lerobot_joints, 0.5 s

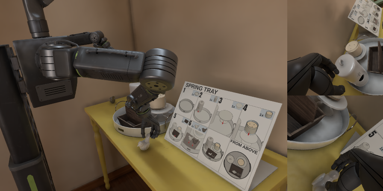R joints 84 49 -126 125 -141 59 -89, 374 -166 59, -31 -3 -95, 95 8 -31, 28, tips 12 19 104, 18 59 105, 3 60 105, -10 60 102, -23 62 92. L joints 128 81 -119 127 92 -57 12, 438 259 332, 0 0 -100, -82 57 0, 26, tips 13 -20 105, 18 -58 105, 3 -59 105, -11 -59 102, -23 -61 92. Torso joints 773. Base. Camera 9 -846 517, 45 83 -32, 86 -50 -10
{"right_j1.pos": 83.9, "right_j2.pos": 48.8, "right_j3.pos": -125.6, "right_j4.pos": 124.5, "right_j5.pos": -141.2, "right_j6.pos": 59.2, "right_j7.pos": -89.0, "right_grip.pos": 35, "right_thumb_x.pos": 12.3, "right_thumb_y.pos": 18.8, "right_thumb_z.pos": 104.0, "right_index_x.pos": 17.8, "right_index_y.pos": 59.2, "right_index_z.pos": 105.1, "right_middle_x.pos": 3.3, "right_middle_y.pos": 59.7, "right_middle_z.pos": 105.0, "right_ring_x.pos": -10.4, "right_ring_y.pos": 59.9, "right_ring_z.pos": 101.9, "right_little_x.pos": -23.4, "right_little_y.pos": 61.7, "right_little_z.pos": 92.1, "left_j1.pos": 128.2, "left_j2.pos": 80.9, "left_j3.pos": -119.3, "left_j4.pos": 127.0, "left_j5.pos": 92.4, "left_j6.pos": -56.8, "left_j7.pos": 11.9, "left_grip.pos": 32, "left_thumb_x.pos": 12.7, "left_thumb_y.pos": -19.9, "left_thumb_z.pos": 104.5, "left_index_x.pos": 18.0, "left_index_y.pos": -58.5, "left_index_z.pos": 105.0, "left_middle_x.pos": 2.9, "left_middle_y.pos": -58.6, "left_middle_z.pos": 104.9, "left_ring_x.pos": -10.9, "left_ring_y.pos": -59.2, "left_ring_z.pos": 102.1, "left_little_x.pos": -22.9, "left_little_y.pos": -60.8, "left_little_z.pos": 91.5, "t1.pos": 773.2, "forward.pos": 0.0, "left.pos": 0.0, "turn_left.pos": 0.0}

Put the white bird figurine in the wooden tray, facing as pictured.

{"right_j1.pos": 83.7, "right_j2.pos": 48.7, "right_j3.pos": -125.6, "right_j4.pos": 124.5, "right_j5.pos": -141.5, "right_j6.pos": 59.2, "right_j7.pos": -88.8, "right_grip.pos": 22, "right_thumb_x.pos": 12.4, "right_thumb_y.pos": 24.2, "right_thumb_z.pos": 104.0, "right_index_x.pos": 17.8, "right_index_y.pos": 53.5, "right_index_z.pos": 105.1, "right_middle_x.pos": 3.3, "right_middle_y.pos": 52.9, "right_middle_z.pos": 105.1, "right_ring_x.pos": -10.4, "right_ring_y.pos": 54.9, "right_ring_z.pos": 101.9, "right_little_x.pos": -23.5, "right_little_y.pos": 55.0, "right_little_z.pos": 92.1, "left_j1.pos": 128.2, "left_j2.pos": 80.9, "left_j3.pos": -119.3, "left_j4.pos": 126.9, "left_j5.pos": 92.4, "left_j6.pos": -56.8, "left_j7.pos": 11.9, "left_grip.pos": 32, "left_thumb_x.pos": 12.7, "left_thumb_y.pos": -19.9, "left_thumb_z.pos": 104.5, "left_index_x.pos": 17.9, "left_index_y.pos": -59.3, "left_index_z.pos": 105.0, "left_middle_x.pos": 3.0, "left_middle_y.pos": -58.8, "left_middle_z.pos": 104.8, "left_ring_x.pos": -11.0, "left_ring_y.pos": -59.3, "left_ring_z.pos": 102.1, "left_little_x.pos": -22.9, "left_little_y.pos": -60.2, "left_little_z.pos": 91.3, "t1.pos": 773.2, "forward.pos": 0.0, "left.pos": 0.1, "turn_left.pos": 0.0}
